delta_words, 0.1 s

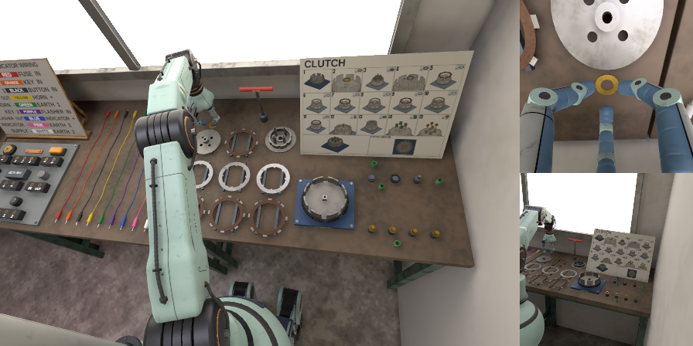R -326 774 666, 0 100 -1, -76 0 65, 32, tips 0 -24 147, 21 12 146, -21 12 147. Base. Camera 810, -16 87 47, 98 18 0

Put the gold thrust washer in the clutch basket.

R down 17 away 1 tipaway 0 open 1t500500500i500500500m500500500 B500500500
